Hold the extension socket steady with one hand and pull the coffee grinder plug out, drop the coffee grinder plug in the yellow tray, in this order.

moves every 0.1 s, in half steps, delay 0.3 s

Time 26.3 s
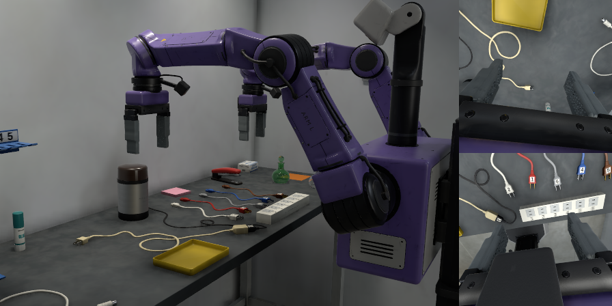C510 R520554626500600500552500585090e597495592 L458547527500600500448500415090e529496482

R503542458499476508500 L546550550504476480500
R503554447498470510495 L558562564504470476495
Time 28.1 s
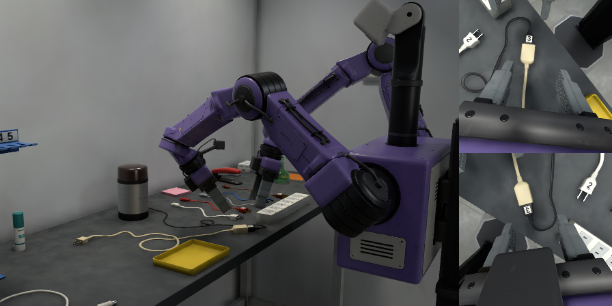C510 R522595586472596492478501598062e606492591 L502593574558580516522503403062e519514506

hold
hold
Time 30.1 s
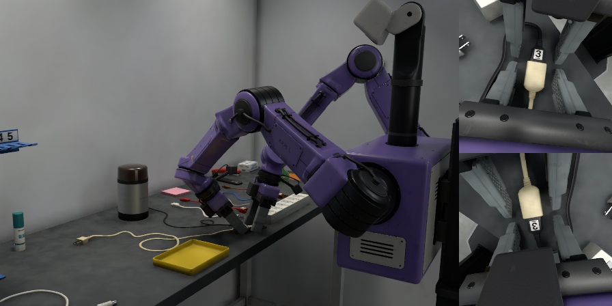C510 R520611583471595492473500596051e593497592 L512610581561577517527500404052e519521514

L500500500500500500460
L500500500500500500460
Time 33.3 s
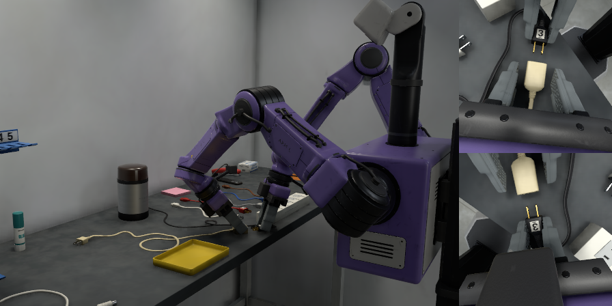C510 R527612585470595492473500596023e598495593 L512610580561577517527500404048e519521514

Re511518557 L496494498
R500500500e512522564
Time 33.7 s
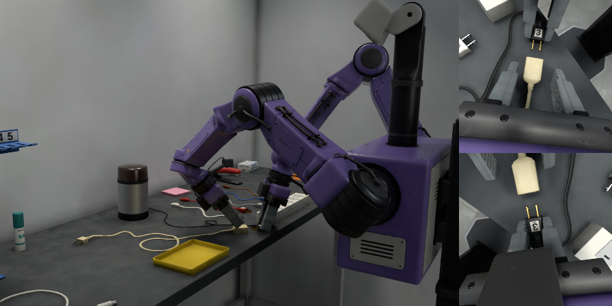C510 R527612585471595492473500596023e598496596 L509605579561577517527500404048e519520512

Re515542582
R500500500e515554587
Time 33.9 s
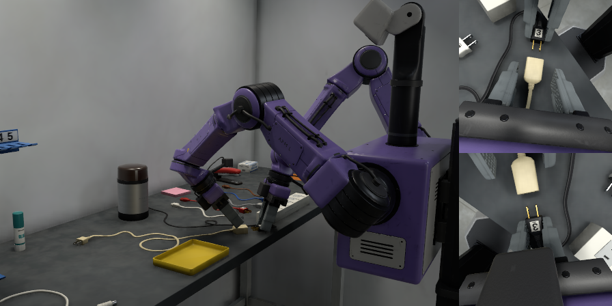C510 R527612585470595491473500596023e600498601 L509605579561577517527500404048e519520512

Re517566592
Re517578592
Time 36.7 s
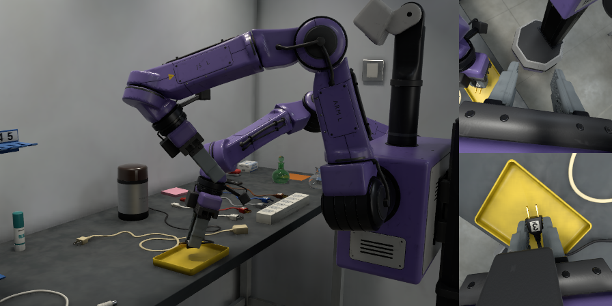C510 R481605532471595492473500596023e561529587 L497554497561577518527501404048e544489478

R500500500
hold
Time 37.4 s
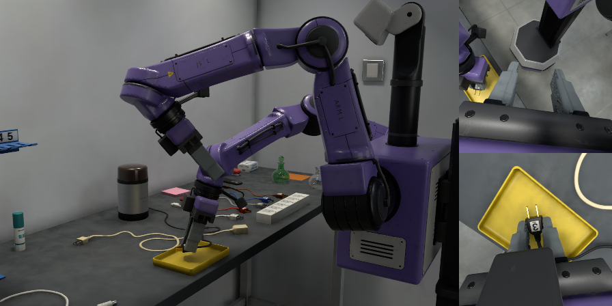C510 R480606530470595492473500596023e560531585 L497552495561577517527500404048e545490479

R500518500
R500512500500500500523
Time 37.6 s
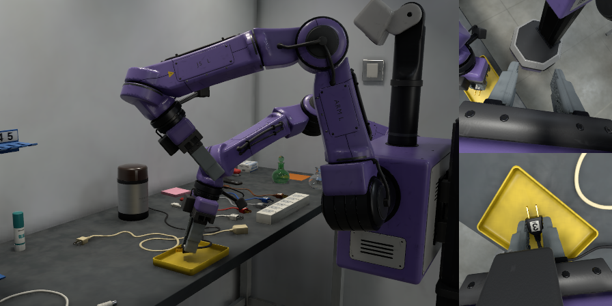C510 R480607530470595492473500596023e560531585 L497552495561577517527500404048e545490479

hold
hold
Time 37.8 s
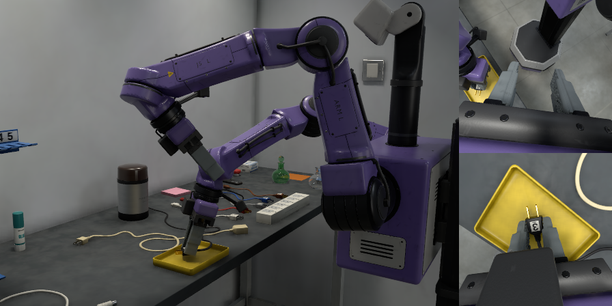C510 R480609531470595492473500596023e560532585 L497552495562577517527500404048e545490479

hold
R502498501
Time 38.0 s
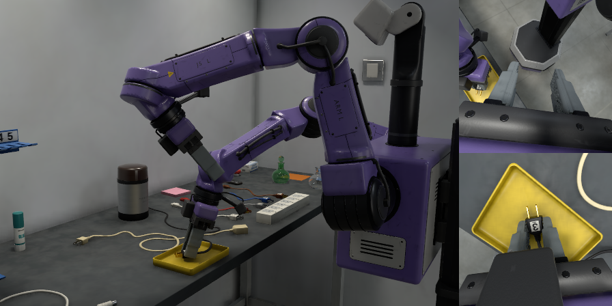C510 R480610530470595492473500596028e559533584 L497552495562577517527500404048e545490479

R502488501
R504472500500500500507
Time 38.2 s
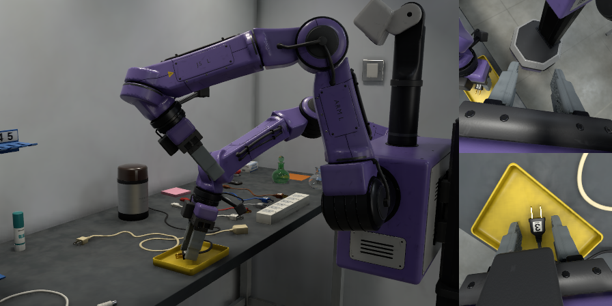C510 R480610530471595492473500596046e559533584 L497552495562577517527500404048e545490479

R509448499
R516428498500500500505
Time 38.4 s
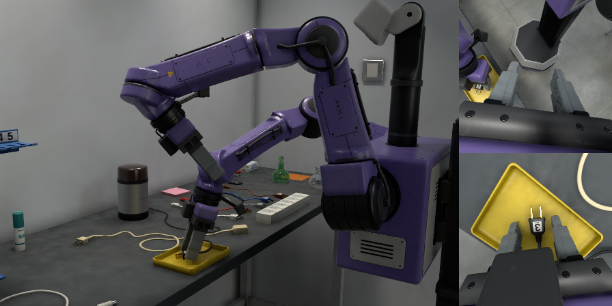C510 R480610531471595492473500596046e559533584 L497552495562577517527500404048e545490479

R521412496e524456510
R527406494e526456511
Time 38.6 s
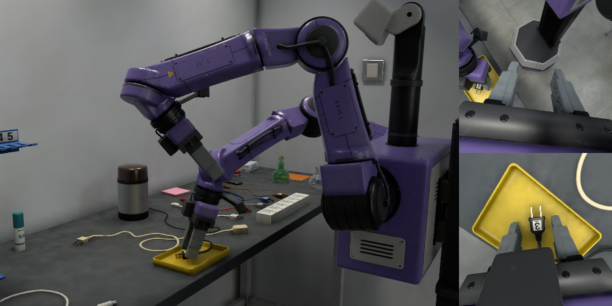C510 R480609531470595492473500596051e560532584 L497552495562577517527500404048e545490479

R525418493e522464509
R518440493
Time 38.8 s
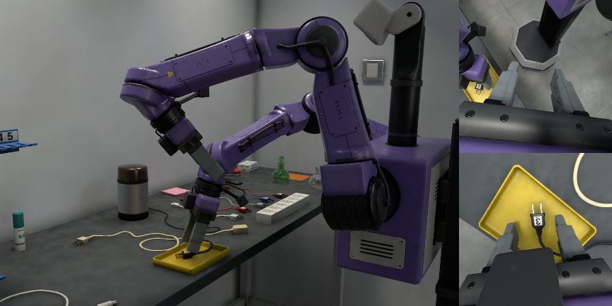C510 R481603530470595492473500596056e561529585 L497552495562577517527500404048e545490479

R510466496
hold
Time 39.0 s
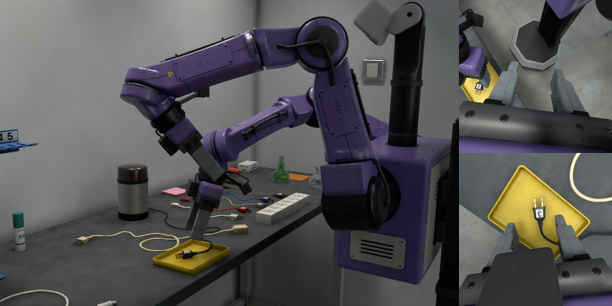C510 R483596530470595492473500596056e563525586 L497552495562577517527500404048e545490479

hold
hold
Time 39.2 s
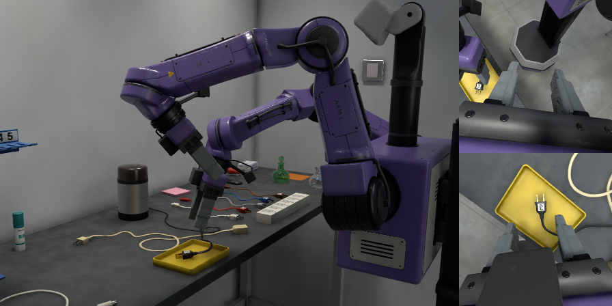C510 R485589529470595492473500596056e565522587 L497552495562577517527500404048e545490479

hold
hold
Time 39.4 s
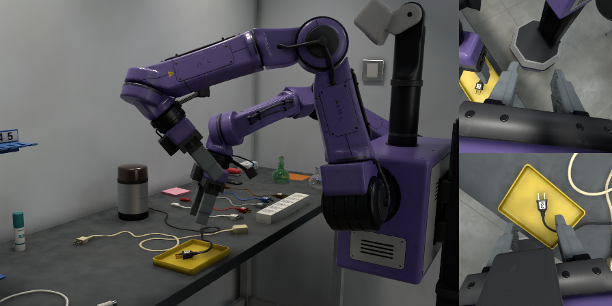C510 R486588529470595492473500596056e566521586 L497552495562577517527500404048e545490479

hold
hold
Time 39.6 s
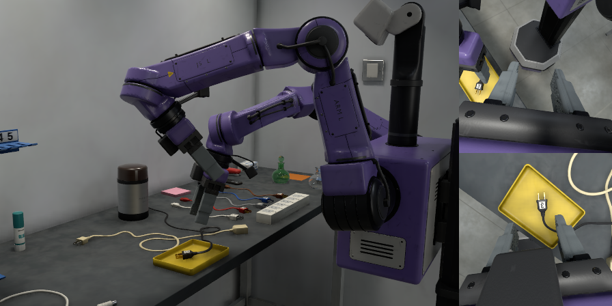C510 R486588529470595492473500596056e566521586 L497552495562577517527500404048e545490479

hold
hold
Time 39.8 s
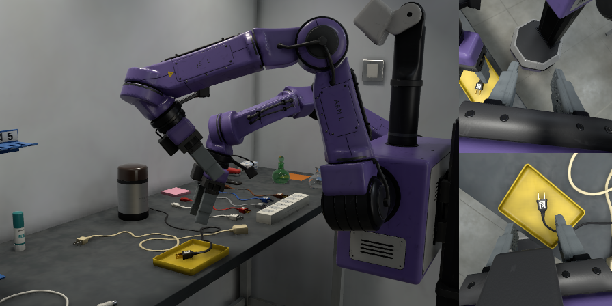C510 R486588529470595492473500596056e566521586 L497552495562577517527500404048e545490479

hold
hold
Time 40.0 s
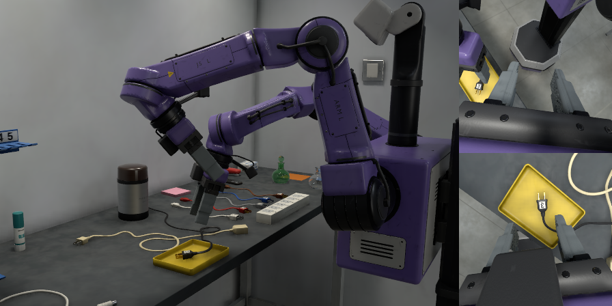C510 R486588529470595492473500596056e566521586 L497552495562577517527500404048e545490479

hold
hold
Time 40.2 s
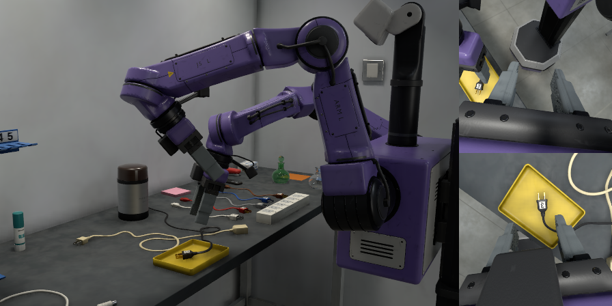C510 R486588529470595492473500596056e566521586 L497552495562577517527500404048e545490479

done
